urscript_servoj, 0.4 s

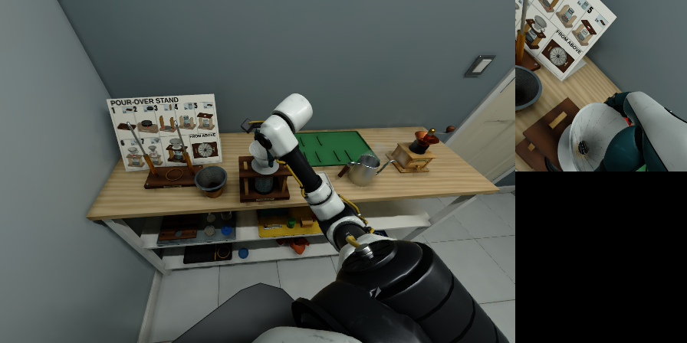R joints 24 36 126 26 -107 32, 465 -356 213, 2 2 -100, 96 -27 1, 96, tips 15 -16 121, 21 109 122, 4 103 125, -12 106 122, -28 102 104. Torso joints 329. Base. Head -35 44. Camera 82 -51 630, 55 -41 -73, -57 -82 3
servoj([0.4120, 0.6206, 2.2075, 0.4621, -1.8671, 0.5536])
rq_move(0)
set_thumb([0.015, -0.016, 0.121])
set_index([0.021, 0.109, 0.122])
set_middle([0.004, 0.103, 0.125])
set_ring([-0.012, 0.106, 0.122])
set_little([-0.028, 0.102, 0.104])
set_torso([0.329])
set_base([0.000, 0.000, 0.0000])
set_head([-0.6059, 0.7705])

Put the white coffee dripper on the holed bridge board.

servoj([0.4056, 0.6335, 2.2095, 0.4749, -1.8575, 0.5651])
set_thumb([0.015, -0.020, 0.119])
set_index([0.021, 0.112, 0.119])
set_middle([0.004, 0.106, 0.125])
set_ring([-0.013, 0.109, 0.120])
set_little([-0.028, 0.105, 0.102])
set_base([0.000, 0.000, -0.0002])
set_head([-0.6037, 0.7711])
